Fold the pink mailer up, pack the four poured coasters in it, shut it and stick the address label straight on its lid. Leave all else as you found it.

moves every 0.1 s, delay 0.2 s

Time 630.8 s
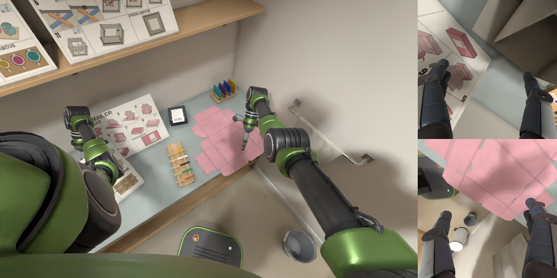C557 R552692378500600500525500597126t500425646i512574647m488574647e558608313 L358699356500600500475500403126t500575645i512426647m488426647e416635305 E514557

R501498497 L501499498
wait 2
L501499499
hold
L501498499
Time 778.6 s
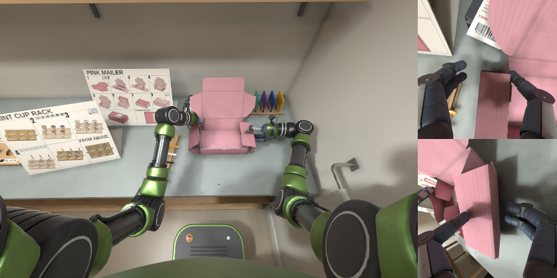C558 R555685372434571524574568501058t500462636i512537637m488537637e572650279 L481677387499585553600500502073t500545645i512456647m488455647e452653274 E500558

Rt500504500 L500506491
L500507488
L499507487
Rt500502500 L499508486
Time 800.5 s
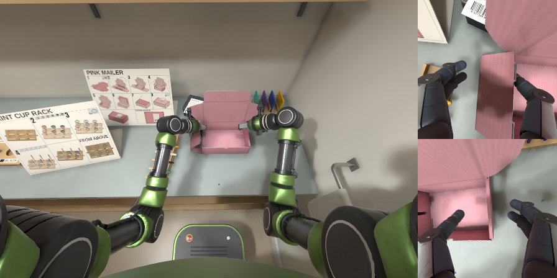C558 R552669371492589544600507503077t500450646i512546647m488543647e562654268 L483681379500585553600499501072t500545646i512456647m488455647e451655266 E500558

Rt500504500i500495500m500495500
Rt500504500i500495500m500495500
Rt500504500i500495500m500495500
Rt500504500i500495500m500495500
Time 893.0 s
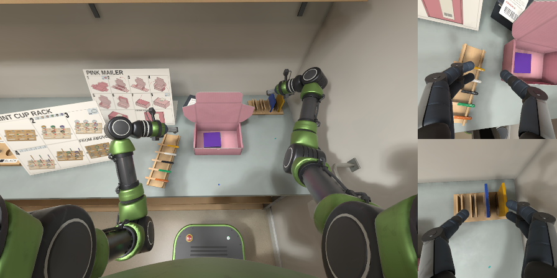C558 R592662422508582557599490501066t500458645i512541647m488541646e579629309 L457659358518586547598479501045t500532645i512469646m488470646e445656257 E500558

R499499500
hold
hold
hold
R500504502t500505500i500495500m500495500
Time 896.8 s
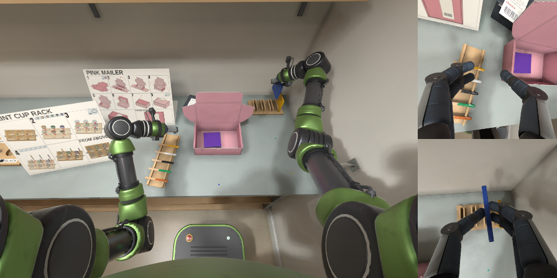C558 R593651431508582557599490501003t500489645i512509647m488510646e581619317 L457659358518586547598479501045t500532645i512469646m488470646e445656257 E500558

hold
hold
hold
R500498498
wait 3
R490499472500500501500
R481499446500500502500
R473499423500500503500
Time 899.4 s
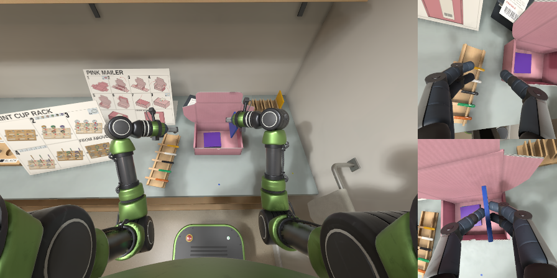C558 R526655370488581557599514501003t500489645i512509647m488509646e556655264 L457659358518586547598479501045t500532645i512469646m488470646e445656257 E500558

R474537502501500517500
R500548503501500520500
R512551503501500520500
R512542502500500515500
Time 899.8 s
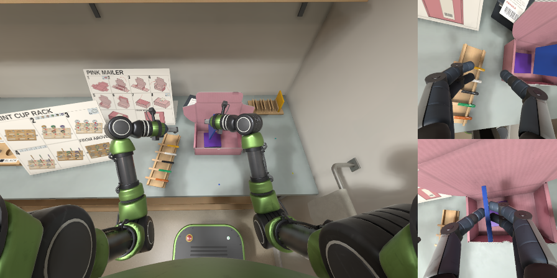C558 R508663371477579557596527501003t500489645i512509647m488509646e556656260 L458659358518586547598479501045t500532645i512469646m488470646e446656257 E500558

R507530501
hold
R501507499
hold
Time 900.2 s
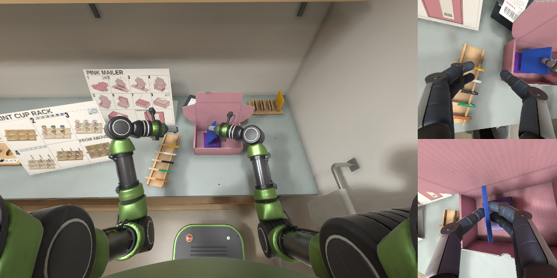C558 R511676372465575557591542501003t500489645i512509647m488509646e557657256 L457659358518586547598479501045t500532645i512469646m488470646e445656257 E500558

hold
hold
hold
hold
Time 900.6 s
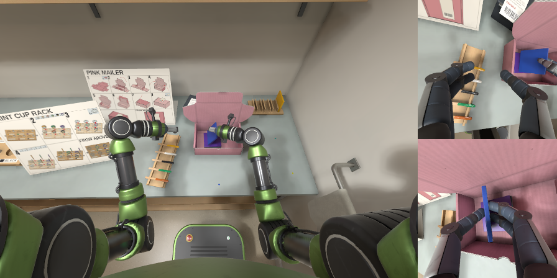C558 R511677372465575557591542501003t500489645i512509647m488509646e557657256 L457659358518586547598479501045t500532645i512469646m488470646e445656257 E500558

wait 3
R502500499t500505498i500495498m500495498
R503501499t500501500i500499500m500499500
R505503499t500498500i500502500m500502500
R507505500499499498500t500497500i500503500m500503500
R509508500497499496500t500496500i500504500m500504500
R510509500495498495500t500492500i500509500m500508500
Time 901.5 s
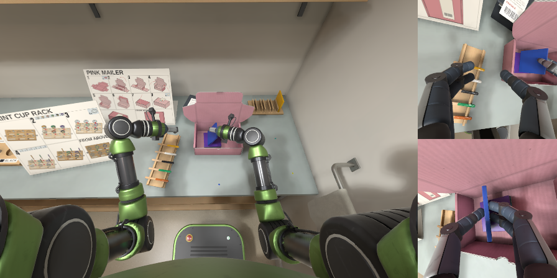C558 R512677372465575557591542501006t500487646i512511647m488510646e557657256 L457659358518586547598479501045t500532645i512469646m488470646e445656257 E500558

R510511500493498494500t500485500i500516500m500516500
R510513501492497494500t500478500i500522499m500523500
R508514500492497493500t500478500i500522499m500523500
R507515500491497493500
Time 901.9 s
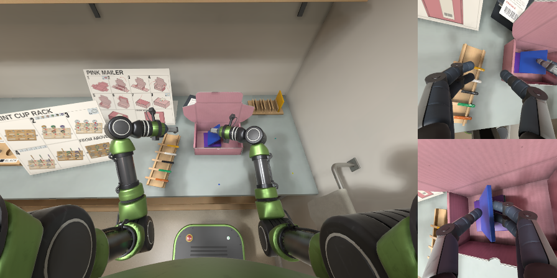C558 R515681372468579552593537501027t500477646i512522647m488521646e557656259 L457659358518586547598479501045t500532645i512469646m488470646e445656257 E500558

R506514500492497493500i500509500m500509500
R507514500493498494500
R507512500495498495500
R508511499497499496500
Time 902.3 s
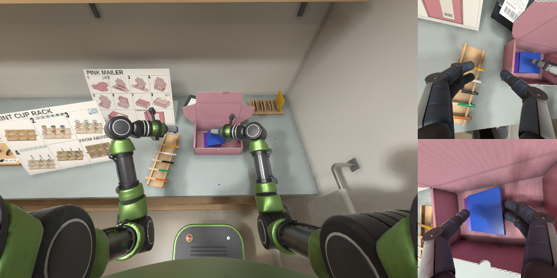C558 R517686372472586544595530501064t500458646i512540646m488540646e557655263 L457659358518586547598479501045t500532645i512469646m488470646e445656257 E500558

R508508499
R507505499500500498500
R507501499
R507495499
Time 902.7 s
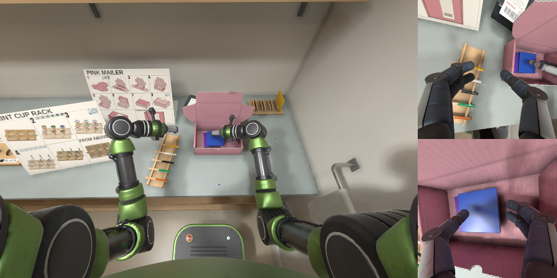C558 R519689372475588540596527501066t500458646i512541647m488541647e557655264 L457659358518586547598479501045t500532645i512469646m488470646e445656257 E500558

R511477496503501496500
R518458493507501492500
R529446491509502488500
R542445490509502487500
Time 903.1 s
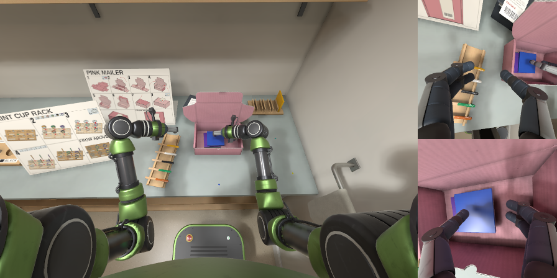C558 R522686372478588542597524501066t500458646i512541647m488541647e557655263 L457659358518586547598479501045t500532645i512469646m488470646e445656257 E500558

R559456493507501487500
R574470495505500487500
R584481498504500487500
R588487501503500487500
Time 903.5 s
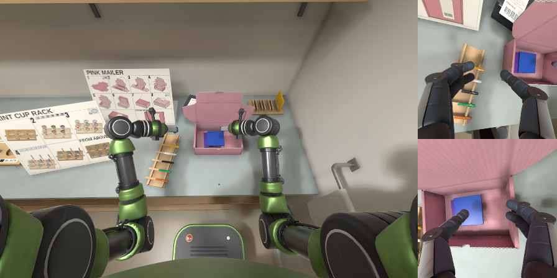C558 R536671370490586550599511501066t500458646i512541647m488541647e559656262 L457659358518586547598479501045t500532645i512469646m488470646e445656257 E500558

R586489510503500487500
R582489522503500488500
R573491539502500489500
R563492554502500490500
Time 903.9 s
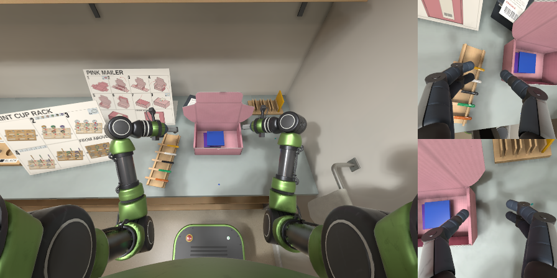C558 R562666371501584554600498502066t500458646i512541647m488541647e563655266 L457659358518586547598479501045t500532645i512469646m488470646e445656257 E500558

R554493565502500491500
R548493571502500491500
R544493574502500492500
R542493575502500492500
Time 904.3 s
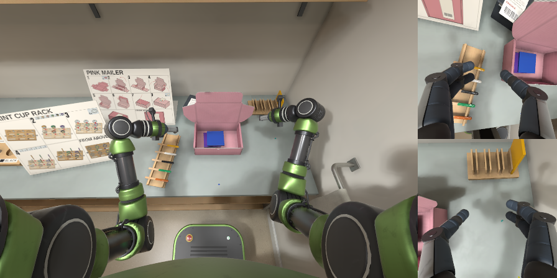C558 R582664388509583555599488502066t500458646i512541647m488541647e571648284 L457659358518586547598479501045t500532645i512469646m488470646e445656257 E500558

R541493575502500492500
R539493572502500493500
R529495552
R516496530501500497500
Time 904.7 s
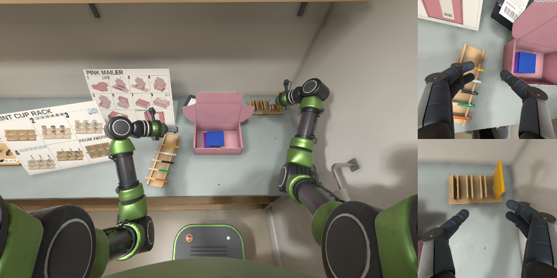C558 R596663411516581557598480502066t500458646i512541647m488541647e578634303 L457659358518586547598479501045t500532645i512469646m488470646e445656257 E500558

hold
R501498502
hold
hold
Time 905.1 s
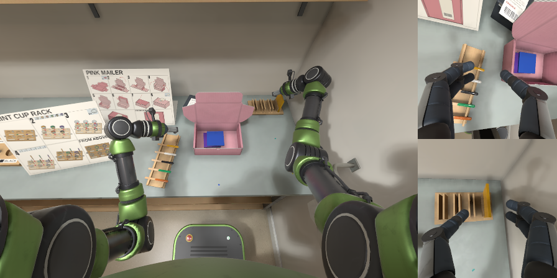C558 R601662422518580557597476502066t500458646i512541647m488541647e580628309 L457659358518586547598479501045t500532645i512469646m488470646e445656257 E500558

R499507504t500504500i500496500m500496500
R499515508t500505500i500495500m500495500
R499524513
R499530515t500505500i500495500m500495500
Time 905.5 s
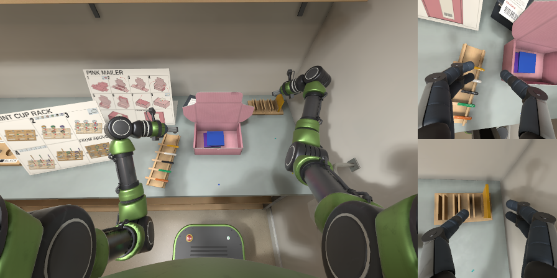C558 R601663423519580557597476502063t500459646i512540647m488539647e580627310 L457659358518586547598479501045t500532645i512469646m488470646e445656257 E500558

R499531515t500505500i500495500m500495500
R500529514t500505500i500495500m500495500
R499524511t500505500i500495500m500495500
R499517508t500505500i500495500m500495500
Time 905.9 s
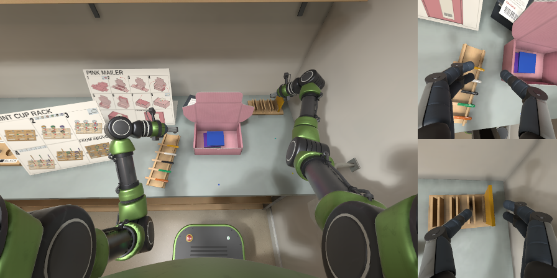C558 R601673428519580557597476502050t500466646i512533647m488533647e581623314 L457659358518586547598479501045t500532645i512469646m488470646e445656257 E500558

R499510504t500505500i500495500m500495500
Rt500506500i500495500m500495500
Rt500506500i500495500m500495500
Rt500506500i500495500m500495500
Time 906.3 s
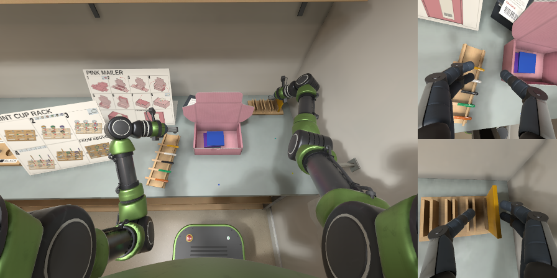C558 R601678430519580557597476502041t500471646i512529647m488528647e581620316 L457659358518586547598479501045t500532645i512469646m488470646e445656257 E500558

Rt500506500i500494500m500495500
Rt500506500i500494500m500495500
Rt500506500i500494500m500495500
Rt500506500i500499500m500495500
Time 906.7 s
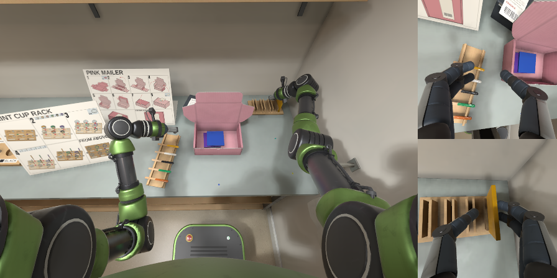C558 R601678431519580557597476502028t500478646i512523647m488523647e581620317 L457659358518586547598479501045t500532645i512469646m488470646e445656257 E500558

Rt500506500m500495500
Rt500506500m500499500
Rt500506500
Rt500506499m500500499
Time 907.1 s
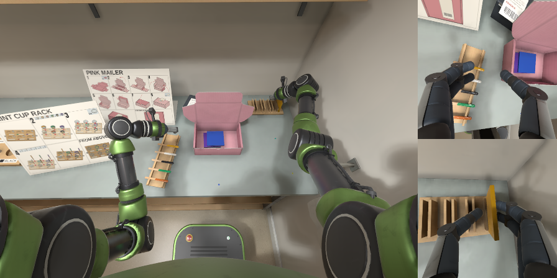C558 R601678431519580557597476502019t500485646i512522647m488519647e581620317 L457659358518586547598479501045t500532645i512469646m488470646e445656257 E500558

Rt500506499
R499498499t500505500
R498494499t500501500i500497499m500498500
R496488499t500502498i500494498m500495499
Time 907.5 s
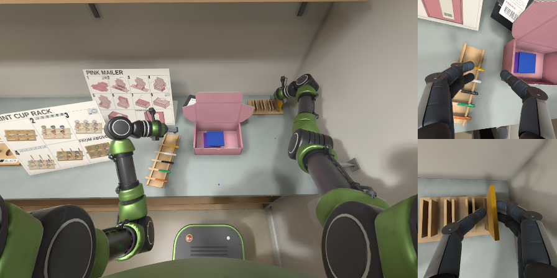C558 R601678431519580557597476502013t500492645i512523647m488520647e581620317 L457659358518586547598479501045t500532645i512469646m488470646e445656257 E500558

R494478499t500505496i500491497m500492497
R491468499t500508496i500490497m500491497
R490456499t500506497i500493498
R490446499i500496499m500493498
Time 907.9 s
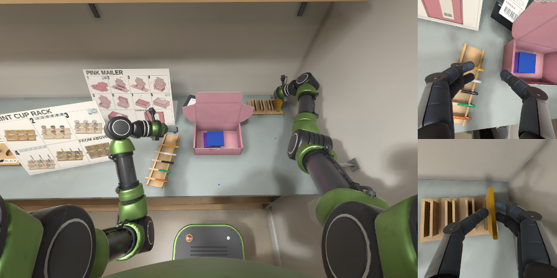C558 R600674431519580557597476502005t500496643i512517645m488518646e581620316 L457659358518586547598479501045t500532645i512469646m488470646e445656257 E500558

R493443499t500502499i500497499
R495446498t500502500i500498500m500497500
R497462498t500495505i500501503m500501503
R499478498i500501503m500500503
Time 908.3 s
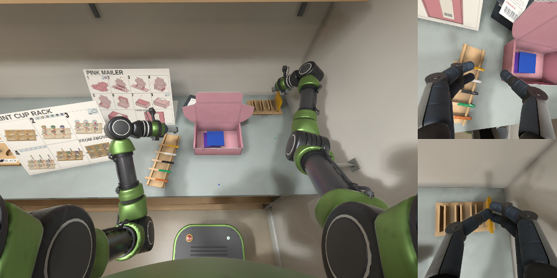C558 R598659431519580557597476502000t500500641i512512644m488511644e580620317 L457659358518586547598479501045t500532645i512469646m488470646e445656257 E500558

Ri500499502m500499502
Ri500496500m500496500
Ri500495500m500494500
Ri500495500
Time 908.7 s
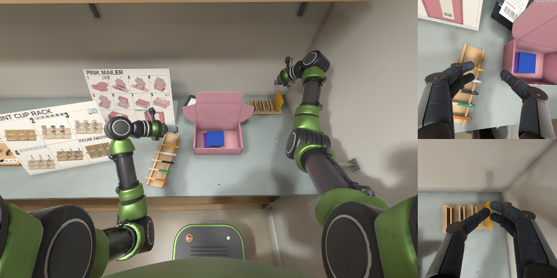C558 R597651431519580557597476502000t500496645i512512647m488511647e580619317 L457659358518586547598479501045t500532645i512469646m488470646e445656257 E500558

R500500499t500493500i500501500m500502500
R502507498t500484500i500510500m500512500
R505515497t500477500i500519500m500521500
R508521495t500479500i500520500m500521500
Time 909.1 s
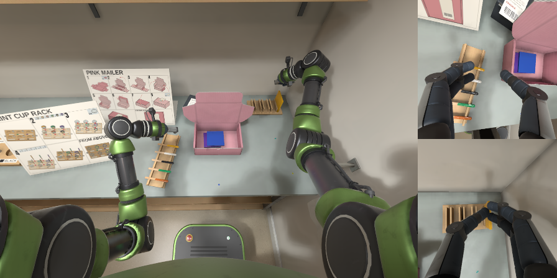C558 R597651431519580557597476502000t500492646i512509647m488508647e580619317 L457659358518586547598479501045t500532645i512469646m488470646e445656257 E500558

R510524495501501500500
R509525495
R508526496
R506525498
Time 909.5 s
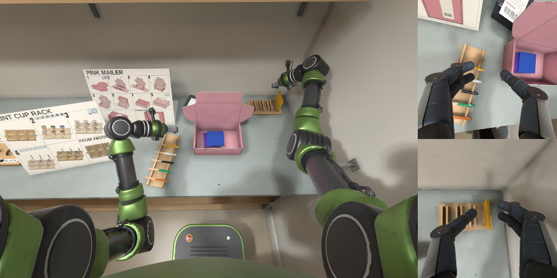C558 R600658430519580558597476501041t500470646i512528647m488529647e581621316 L457659358518586547598479501045t500532645i512469646m488470646e445656257 E500558

R504524500
R502524502
R501523503
R500522503
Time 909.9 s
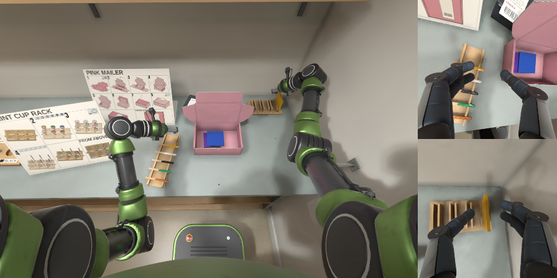C558 R602666430519579558597476501044t500469646i512530647m488530647e581621315 L457659358518586547598479501045t500532645i512469646m488470646e445656257 E500558

R500522501
R499522500
R499520499
R499514499
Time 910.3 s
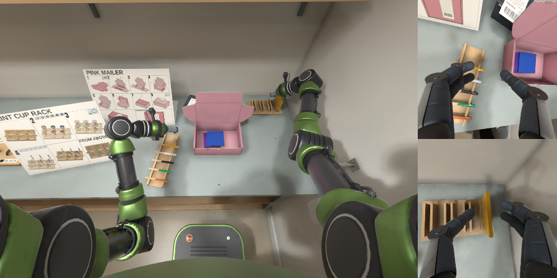C558 R602673431519579558597476501044t500469646i512530647m488530647e582620316 L457659358518586547598479501045t500532645i512469646m488470646e445656257 E500558

hold
hold
hold
hold
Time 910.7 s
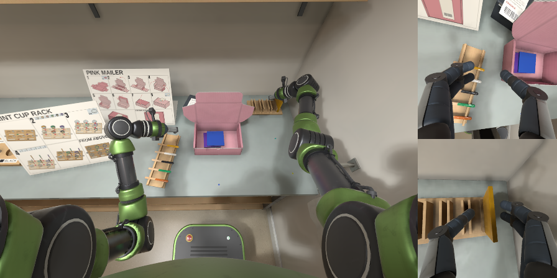C558 R602678431519579558597476501044t500469646i512530647m488530647e582619317 L457659358518586547598479501045t500532645i512469646m488470646e445656257 E500558

hold
hold
hold
R499498498
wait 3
R500501498t500505500i500496500m500496500
